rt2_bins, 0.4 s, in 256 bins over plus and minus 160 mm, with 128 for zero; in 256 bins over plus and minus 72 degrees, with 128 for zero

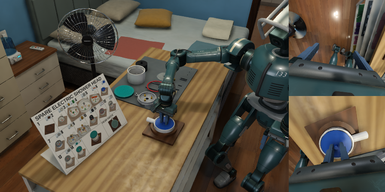R 531 -246 862, -1 -1 -100, 34 -94 1, 19. L 435 276 1037, 1 0 -100, 22 -98 0, 110. Base. Camera 1212 490 1802, -47 -63 -61, -80 60 0

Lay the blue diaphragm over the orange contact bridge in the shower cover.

0 128 127 138 128 128 128 194 128 128 128 128 128 128 0 128 128 128
